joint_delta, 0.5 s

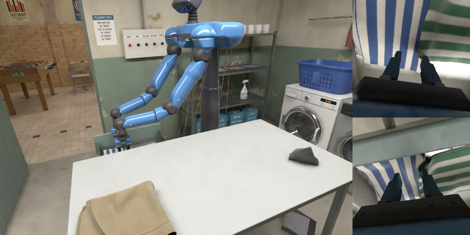R joints -18 34 46 8 -79 -73, 592 -18 747, -1 14 -99, -100 0 1, 44. L joints -7 28 56 5 -84 97, 592 130 748, -1 -9 -100, -100 0 1, 44. Torso joints 675. Base. Camera 702 1313 1476, -35 -85 -39, -92 39 -3

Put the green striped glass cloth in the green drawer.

R471343867460391540500 L488356832486417518500 B500500500
